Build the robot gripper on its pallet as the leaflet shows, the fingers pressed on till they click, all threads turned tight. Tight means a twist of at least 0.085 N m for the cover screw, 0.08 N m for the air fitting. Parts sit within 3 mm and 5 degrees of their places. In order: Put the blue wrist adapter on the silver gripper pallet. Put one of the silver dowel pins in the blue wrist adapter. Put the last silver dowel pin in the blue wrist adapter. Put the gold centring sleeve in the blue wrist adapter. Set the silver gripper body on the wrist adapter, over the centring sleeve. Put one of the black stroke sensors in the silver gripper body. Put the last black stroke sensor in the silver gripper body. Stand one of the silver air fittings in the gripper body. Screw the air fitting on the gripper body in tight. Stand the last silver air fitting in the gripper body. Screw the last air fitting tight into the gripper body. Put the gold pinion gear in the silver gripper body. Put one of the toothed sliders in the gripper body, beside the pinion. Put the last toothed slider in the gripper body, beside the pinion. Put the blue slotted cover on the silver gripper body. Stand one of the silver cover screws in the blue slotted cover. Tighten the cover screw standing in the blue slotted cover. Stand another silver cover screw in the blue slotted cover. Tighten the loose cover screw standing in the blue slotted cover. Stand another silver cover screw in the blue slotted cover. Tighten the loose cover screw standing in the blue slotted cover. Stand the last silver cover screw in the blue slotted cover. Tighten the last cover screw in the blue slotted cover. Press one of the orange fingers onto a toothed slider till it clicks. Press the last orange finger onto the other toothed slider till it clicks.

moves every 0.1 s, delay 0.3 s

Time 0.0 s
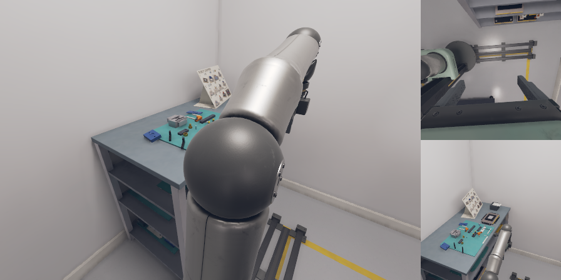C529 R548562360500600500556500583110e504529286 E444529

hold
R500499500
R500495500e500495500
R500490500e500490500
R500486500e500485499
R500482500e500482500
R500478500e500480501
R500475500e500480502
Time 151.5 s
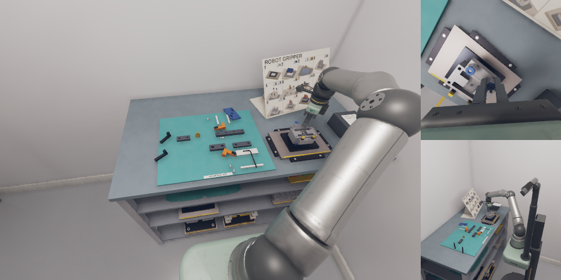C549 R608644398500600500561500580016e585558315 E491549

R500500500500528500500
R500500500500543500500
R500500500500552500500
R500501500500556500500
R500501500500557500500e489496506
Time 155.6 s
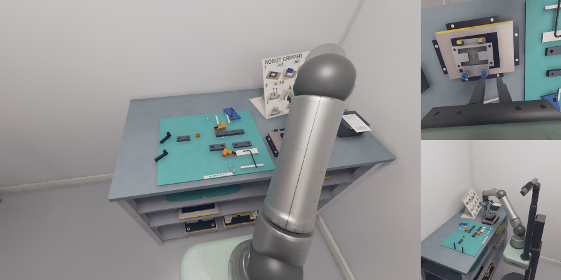C549 R586632398500600500402500479027e548542321 E491549

R446498500499474501500
R446499500499474500500
R447500500500474500500
R447500499500474500500
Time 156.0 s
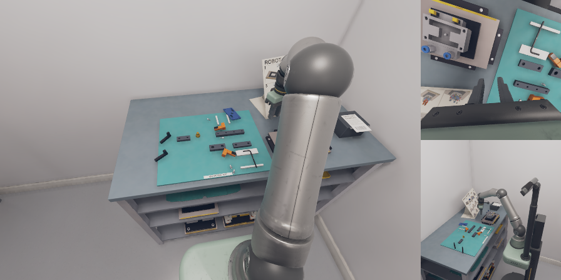C549 R562631398500600500418500443027e539538317 E491549

R446501499500474500500
R446502500500474501500
R447502500500474501500e491502502
R447504500500474500500
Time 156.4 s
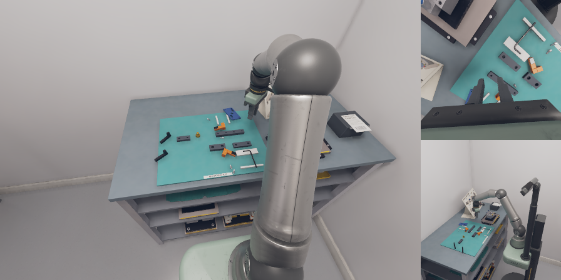C549 R538631398501600500448500415027e532536315 E491549

R447505500500474500500
R446507500500474500500
R448510500500474500500
R451514500500475501500
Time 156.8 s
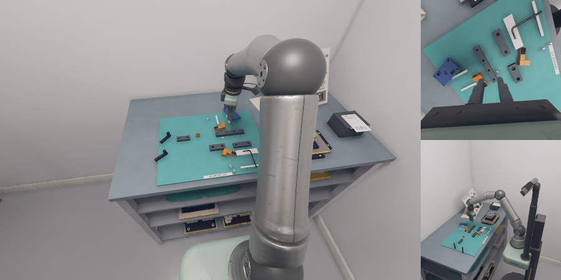C549 R514632398500600500485500401027e527537317 E491549

R456519499500477501500
R466522499500481500500
R477525500500486500500
R486527500500491501500
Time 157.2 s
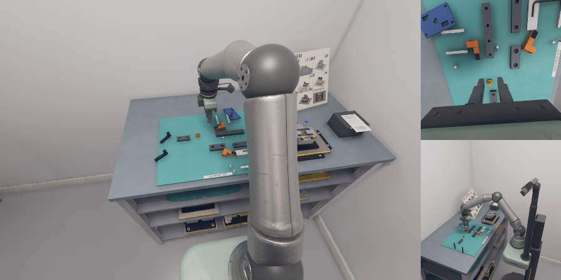C549 R492638398500600500525500403027e520542322 E491549

R495525500500496500500
R499516500500498500500
R500507500
R500501500
